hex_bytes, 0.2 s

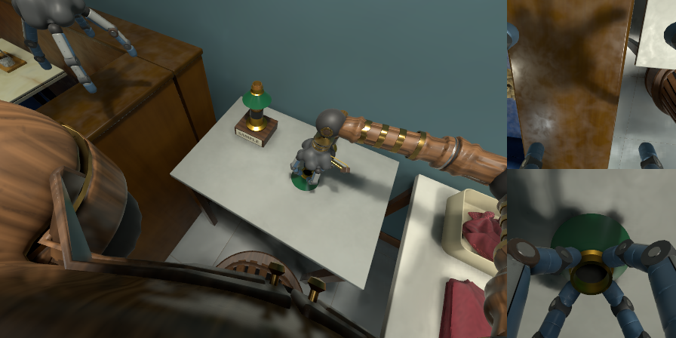R 222 717 405, 0 100 0, -100 0 -3, 40, tips 0 -30 178, 30 0 178, 0 30 178, -31 0 178. L -452 329 550, -6 99 12, 95 2 30, 195, tips 0 110 179, 110 0 179, 0 -110 179, -110 0 179. Camera 1595, 0 86 50, 100 0 0

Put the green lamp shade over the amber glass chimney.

7F27F5732800800800DE28007F3807800800800800800800800800800800800800800800800000800800800800800800800800800800800800
